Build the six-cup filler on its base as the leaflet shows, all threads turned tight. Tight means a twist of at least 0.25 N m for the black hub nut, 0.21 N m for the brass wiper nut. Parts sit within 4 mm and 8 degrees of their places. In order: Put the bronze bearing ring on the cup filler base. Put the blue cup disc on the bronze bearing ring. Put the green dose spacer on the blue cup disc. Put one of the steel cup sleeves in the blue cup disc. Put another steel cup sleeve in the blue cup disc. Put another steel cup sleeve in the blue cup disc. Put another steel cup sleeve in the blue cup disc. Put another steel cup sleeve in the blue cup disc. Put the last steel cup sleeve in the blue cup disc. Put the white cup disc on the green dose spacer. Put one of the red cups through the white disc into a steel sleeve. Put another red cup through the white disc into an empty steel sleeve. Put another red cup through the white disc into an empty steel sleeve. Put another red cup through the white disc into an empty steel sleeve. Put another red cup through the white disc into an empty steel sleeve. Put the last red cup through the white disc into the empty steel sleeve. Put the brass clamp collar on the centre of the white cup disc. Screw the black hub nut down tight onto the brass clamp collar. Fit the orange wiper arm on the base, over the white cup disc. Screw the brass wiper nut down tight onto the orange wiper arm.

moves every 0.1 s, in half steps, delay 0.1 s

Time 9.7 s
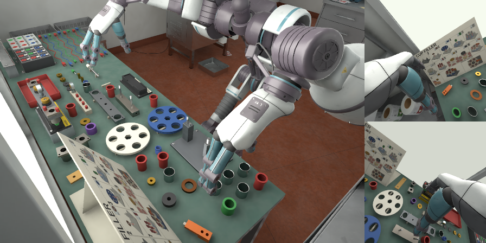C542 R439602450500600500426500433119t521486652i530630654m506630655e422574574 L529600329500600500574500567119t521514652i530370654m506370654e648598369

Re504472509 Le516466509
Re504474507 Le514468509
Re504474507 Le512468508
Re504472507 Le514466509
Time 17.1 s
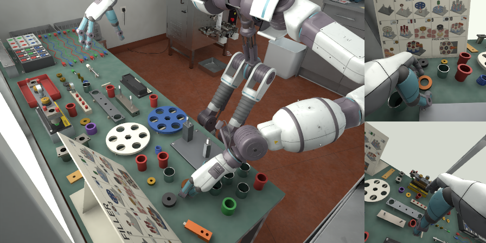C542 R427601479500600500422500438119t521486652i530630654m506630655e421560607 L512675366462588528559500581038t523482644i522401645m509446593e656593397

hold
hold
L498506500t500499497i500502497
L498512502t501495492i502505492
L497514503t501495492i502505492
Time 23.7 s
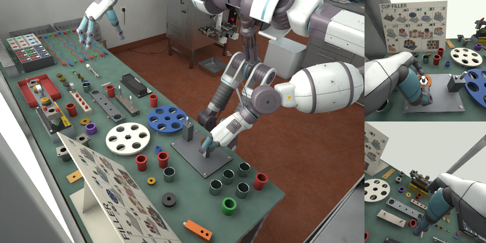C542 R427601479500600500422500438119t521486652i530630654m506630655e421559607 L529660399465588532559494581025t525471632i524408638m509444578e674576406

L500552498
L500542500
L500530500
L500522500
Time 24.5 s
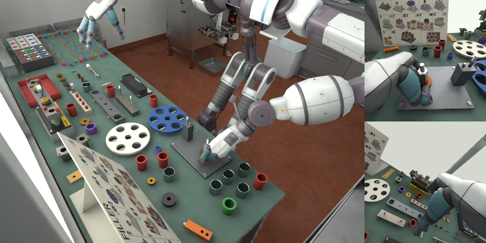C542 R427601479500600500422500438119t521486652i530630654m506630655e421560607 L528673398464588532559495581024t525472633i525410637m509444578e671582404

hold
hold
Ri499500500m500492500
Ri496500500m500468494
Ri493500499m501438471
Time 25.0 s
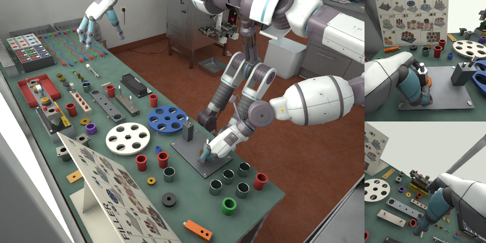C542 R427601479500600500422500438119t521486652i529630654m506625654e421560607 L528673398464588531559495581024t525472633i525410637m509444578e671582404

Ri493500499m502436445
hold
hold
Rm501497491
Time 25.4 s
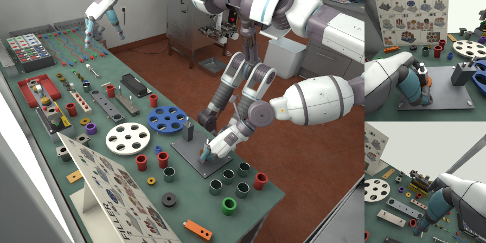C542 R427601479500600500422500438086t521486652i522629653m508556602e421560607 L528673398464588531559495581024t525472633i525410637m509444578e671582404

Rm501499493
hold
hold
R522512487497486497500t500502501i500491502 L502506500t501493498i500503500
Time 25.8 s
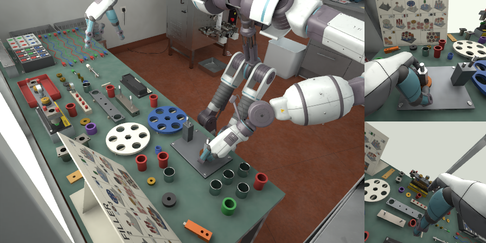C542 R427601479500600500422500438085t521486652i522629653m509554594e421560607 L528673398464588531559495581024t525472633i525410637m509444578e671582404

R544526474494470493500t500506501i500488502 L502504498t500498500i500501500
R555540470492462491500t500509501 L502502498t500501500i500500499
R558550467492458490500t500511501i500494500e497534505 L503498497i500499500
R558554467491456488500t500511501i500496500e498536498 L503494497t500502500i500498500
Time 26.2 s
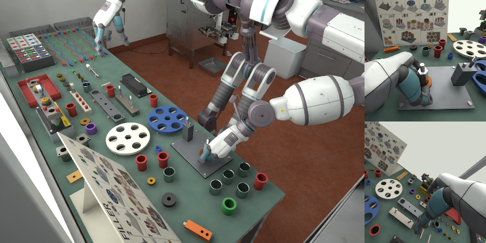C542 R437607474505600496437500422073t521492653i522618655m509554593e420564607 L529673398465588532559494581025t525473633i525410636m509444578e671581404

R559554469491456488500t500504501i500492501m500500498e497536497 L502486500t500502500
R559558469493456487500t500493498i500499500m500500499 L500464500t499505504i499496502m500501506
R557558469493456487500t500496499 L500436500t497508510i498494507m500502509
R558558467495458485500t500500499m500500501 L500412500t497506509i498494508m500501510
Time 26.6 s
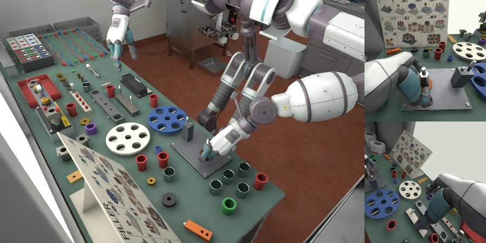C542 R450619466514599495466500406067t521496654i522612655m509554592e419571605 L529667398465588532559494581030t524476635i524407638m509445582e672579405

R558556467497458484500t500504500 L507402496499502496500t496503505m500500507
R558556467497456486500t500504500e496538454 L536412486494504493500t498501502i499499502m500500505e539460531
R558558465499456486500t500502500i500497500 L566432476489506488500m500500504
R558558465501458485500t500513501i500486501m500500497 L589440467487508486500t501501501
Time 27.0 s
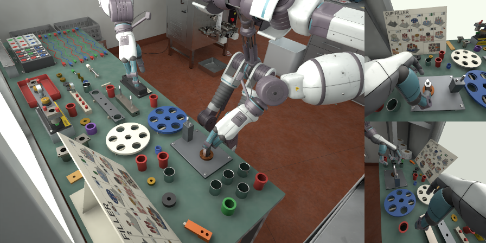C542 R462631459525597500498500400064t522500654i522614655m509554593e418580597 L533649396469590530560494580037t521481643i522402645m509446591e677572409

R560556467501458485500t499500500i499500500m499500500 L595446467487508486500t502501500
R558556467501458485500t500500499i500504500m500500501 L591452468487508486500
R556558466503458487500t500496499 L589454467487508486500
R556558464503458487500e514550413 L587456467487508486500
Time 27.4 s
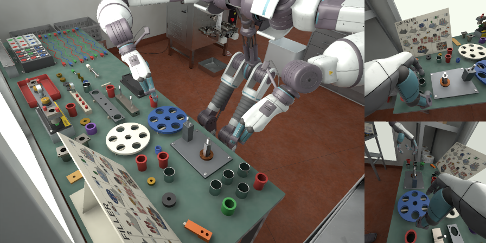C542 R475643452533594510529500404061t521502653i521613655m508554593e419591582 L554638389480596521564497577038t522482643i522401645m509446593e690558422

R556558466504458489500 L589454467485508485500
R551554469506462491500 L591454466485508487500e537454568
R544548474506466491500 L591456468487508486500e535458568
R527536484503478495500 L591460468487508486500e531462567
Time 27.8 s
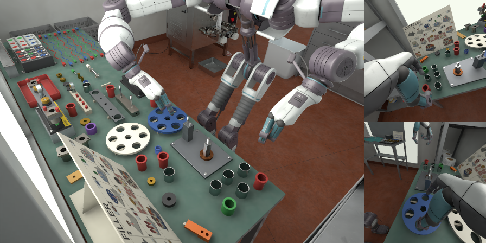C542 R487655446536590525556500417062t522502653i522614655m509554593e423602563 L574628381490599511568499573038t523482643i522401645m509446593e699546437

R511528494502488498500 L586464470485508489500
R500514498 L572472474488506490500
R500510502 L555488482490504492500
R500506500 L530498489495502495500
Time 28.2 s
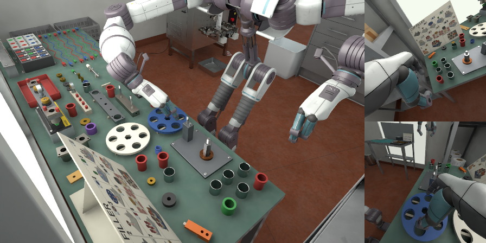C542 R489660445535589529563500423062t522502653i522614655m509554593e426607556 L592621375498600501572500570038t523482643i522401645m509446593e705539450

hold
hold
hold
R498516498 L500500500
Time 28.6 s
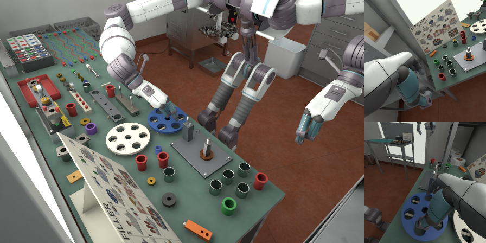C542 R489661444535589529563500422062t522502653i522614655m509554593e426608556 L594621373500600500572500569038t523482643i522401645m509446593e705537453

R497534497
R499540496500502500500
R499534496
R500530500
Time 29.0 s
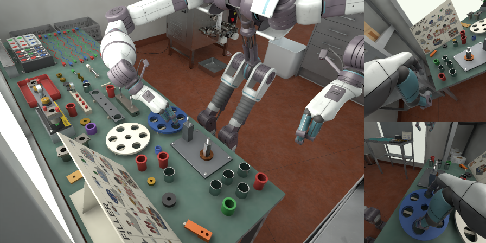C542 R489667444536589528563500422062t522502653i522614655m509554593e427611555 L594621373500600500572500569038t523482643i522401645m509446593e705537453

R500524500e502506500
R498514500
R498510500
hold
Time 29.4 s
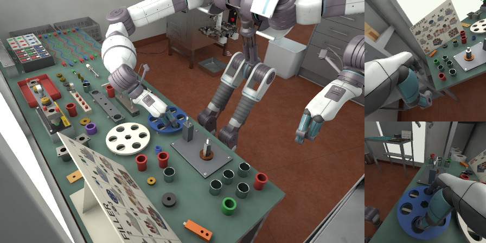C542 R489671444536589528562500422062t522502653i522614655m509554593e428613555 L594621373500600500572500569038t523482643i522401645m509446593e705537453

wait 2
Rt500504500i500497500
Rt500506500i500496500
Ri500496500
Rt500501500i500496500
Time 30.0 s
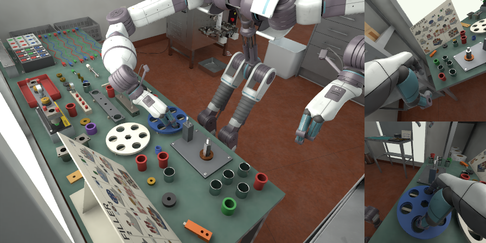C542 R489672444536589528562500422058t522505653i522611655m509554593e428613555 L594621373500600500572500569038t523482643i522401645m509446593e705537453

Rt500499500i500496500
Ri500496500
Ri500496500
Rt500508500i500494500m500500498
Rt500517500i501486500m500499496
Rt501524499i502480499
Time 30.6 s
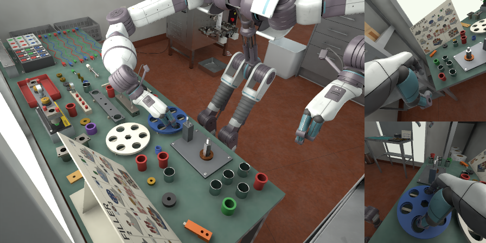C542 R489672444536589528562500422054t522506653i522606655m509554593e428613555 L594621373500600500572500569038t523482643i522401645m509446593e705537453

R500496500t501522499i502480499m500500496
R500490500t501523498i502477498m500500496
R500482500m500500496
R500480500t502522499m500500496
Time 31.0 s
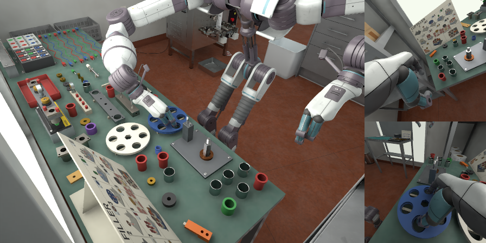C542 R489671444536589528562500422050t521509653i522606655m509554588e428613555 L594621373500600500572500569038t523482643i522401645m509446593e705537453

R500474500m500500496
R500464498
R501446496m500500496e493470495
R505426495e491458494
